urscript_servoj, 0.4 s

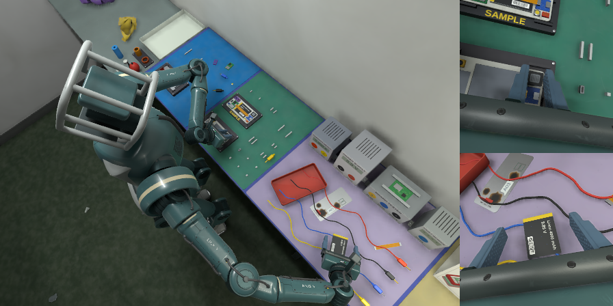R joints 43 74 -59 46 -35 65 -94, 480 -578 37, 57 51 -64, 67 -74 0, 94. L joints 68 12 -106 129 -152 114 125, 329 35 37, 63 13 -76, 21 -98 0, 23. Torso joints 412. Base. Camera 199 -543 1110, 8 41 -91, 88 -45 -12
servoj([0.7557, 1.2848, -1.0311, 0.8074, -0.6086, 1.1421, -1.6444]) # right
rq_move(37) # right
servoj([1.1846, 0.2112, -1.8489, 2.2459, -2.6463, 1.9940, 2.1878]) # left
rq_move(202) # left
set_torso([0.412])
set_base([0.000, 0.000, 0.0000])

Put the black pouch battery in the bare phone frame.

servoj([0.7596, 1.2163, -1.0312, 0.7012, -0.6164, 1.1805, -1.7034]) # right
rq_move(114) # right
servoj([1.2288, 0.1922, -1.9006, 2.2319, -2.6101, 1.9599, 2.2509]) # left
rq_move(213) # left
set_base([0.000, 0.000, 0.0001])
